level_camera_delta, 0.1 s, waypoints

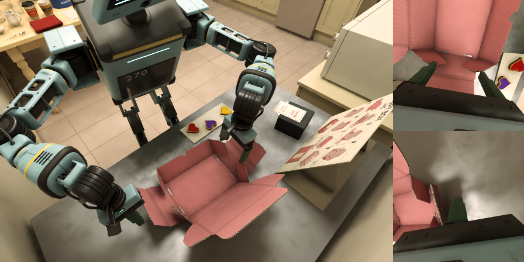R -190 675 219, 32 94 -9, -80 21 -56, 0. L 107 655 460, -13 99 -5, -54 -3 84, 100. Base. Camera 1555, -2 77 64, 100 3 0

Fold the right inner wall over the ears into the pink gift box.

R500500500500500500500 L499489501500500501500 B500500501
